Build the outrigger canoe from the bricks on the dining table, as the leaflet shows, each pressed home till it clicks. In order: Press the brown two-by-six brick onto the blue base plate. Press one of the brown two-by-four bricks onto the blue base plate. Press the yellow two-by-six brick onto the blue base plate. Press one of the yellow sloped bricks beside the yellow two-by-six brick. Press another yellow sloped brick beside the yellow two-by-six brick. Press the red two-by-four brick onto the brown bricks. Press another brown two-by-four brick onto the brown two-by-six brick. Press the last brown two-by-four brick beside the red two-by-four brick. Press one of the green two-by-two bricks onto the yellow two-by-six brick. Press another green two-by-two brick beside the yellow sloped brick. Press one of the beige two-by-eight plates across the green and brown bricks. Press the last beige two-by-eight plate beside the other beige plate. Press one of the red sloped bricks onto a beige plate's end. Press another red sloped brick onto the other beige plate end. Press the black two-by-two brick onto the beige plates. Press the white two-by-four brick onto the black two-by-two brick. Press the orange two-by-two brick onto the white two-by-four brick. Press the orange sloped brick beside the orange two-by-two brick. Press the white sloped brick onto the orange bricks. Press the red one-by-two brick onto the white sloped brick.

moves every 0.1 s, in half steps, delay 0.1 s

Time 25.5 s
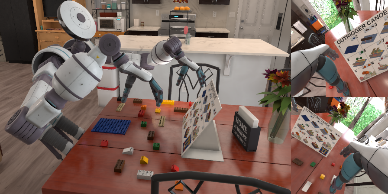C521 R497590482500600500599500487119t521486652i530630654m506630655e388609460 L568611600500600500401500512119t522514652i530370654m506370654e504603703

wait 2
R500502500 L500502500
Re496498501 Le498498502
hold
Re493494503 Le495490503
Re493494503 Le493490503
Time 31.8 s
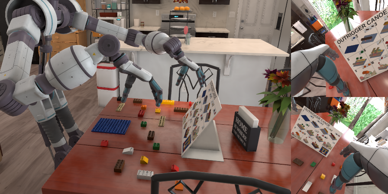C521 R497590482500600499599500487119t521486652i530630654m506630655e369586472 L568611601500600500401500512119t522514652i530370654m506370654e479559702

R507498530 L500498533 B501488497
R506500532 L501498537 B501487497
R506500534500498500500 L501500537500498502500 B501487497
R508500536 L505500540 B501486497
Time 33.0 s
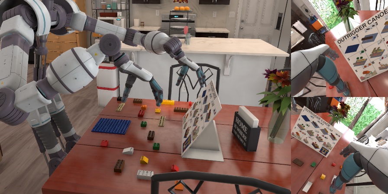C521 R497590483500600499599500487119t521486652i530630654m506630655e374590460 L569611601500600500401500512119t522514652i530370654m506370654e475558700

R510500545 L503502549 B501482495
R510500545500498500500 L503500551500498500500 B502482495
R510500547 L503500551 B501482496
R510500547500498500500 L503498551500498500500 B502482496
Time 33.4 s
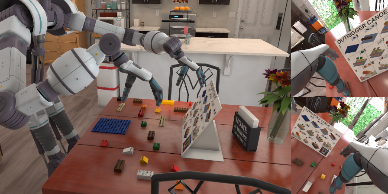C521 R497590483500600499599500487119t521486652i530630654m506630655e377592455 L569611601500600500401500512119t522514652i530370654m506370654e473557698

R510500547500498500500 L503500551 B501482496
R510498547500498500500 L503500549500498500500 B502482495
R509500549500498500500 L505500552e486490534 B501481495
R511498549500498500500 L503500551500498500500e486488534 B502481495
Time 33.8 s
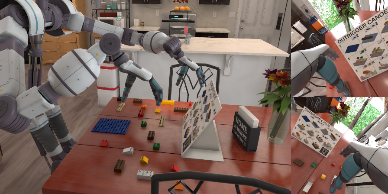C521 R497590483500600500599500487119t521486652i530630654m506630655e380594451 L569611602500600500401500512119t522514652i530370654m506370654e470557696

R511500549 L502500553500498500500e483490536 B502481496
R510500547500498500500 L501500551500498502500 B502481496
R510502547500496500500 L502500553500498502500 B501481495
R509498549 L503498551500498500500 B501481495
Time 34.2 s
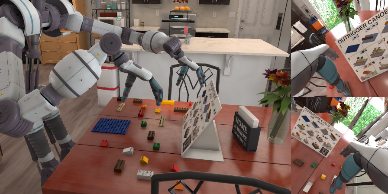C521 R497590483500600499599500487119t521486652i530630654m506630655e383596446 L569611602501600500401501512119t522514652i530370654m506370654e468555694

R510498547 L503498551 B501482495
R510498547500498500500 L503500551500498500500 B502482496
R511500549 L503502551 B502482496
R512498547500498500500 L505502552500498500500 B502482496
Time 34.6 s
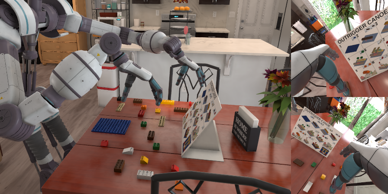C521 R497590483500600500599500487119t521486652i530630654m506630655e386598443 L568611602500600500401500512119t522514652i530370654m506370654e464554691

R510502545 L503502549500498500500e484488530 B501482495
R508500542500498500500 L501498549500498500500 B501482495
R508498544 L501496547500498500500 B501482496
R508498542500498500500 L502498545500498500500 B501483496
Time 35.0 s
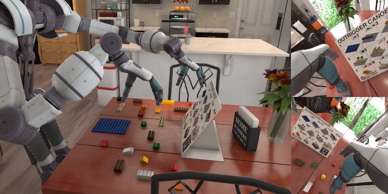C521 R497590484500600500599500487119t521486652i530630654m506630655e389599439 L569611602500600500401500512119t522514652i530370654m506370654e462552688

R508500542 L503502547 B501484496
R508502542500498500500 L504502545500498500500 B502484496
R509498540 L504500545 B502484496
R509500538500498500500 L502500541500498500500 B501485496
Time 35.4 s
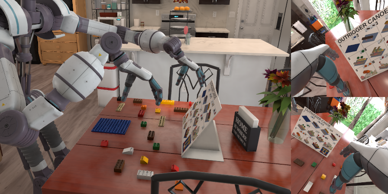C521 R497590484500600499599500487119t521486652i530630654m506630655e392601436 L569611602500600500401500512119t522514652i530370654m506370654e459551685

R508500536 L501500539 B501486497
R506500536500498500500 L501500539 B501486497
R507498538 L502500541500498500500e486486520 B501486497
R508500534 L501502537 B501487497
